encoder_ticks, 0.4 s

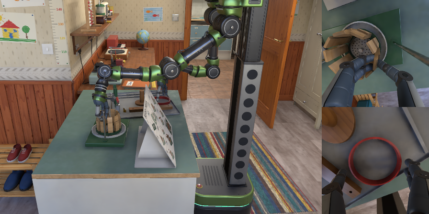R joints -10 -7 115 34 -85 123, 439 -95 48, 0 0 -100, -34 -94 0, 126, tips 0 -75 145, 12 74 147, -12 74 147. L joints 14 49 47 -31 -77 -119, 740 441 128, -3 -7 -100, 29 96 -8, 3, tips 0 10 144, 12 -10 146, -12 -10 146. Torso joints 640. Base. Camera 416 1827 790, 1 -92 -39, -100 -2 2
1939,1963,3359,2438,1077,3451,126,0,-75,145,12,74,147,-12,74,147,2212,2610,2578,1693,1167,691,3,0,10,144,12,-10,146,-12,-10,146,640,0,0,2048

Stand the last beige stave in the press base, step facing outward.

1939,1963,3359,2438,1077,3451,126,0,-76,145,12,74,147,-12,74,147,2212,2611,2564,1691,1179,698,0,0,-14,131,12,11,136,-12,12,135,640,0,0,2048
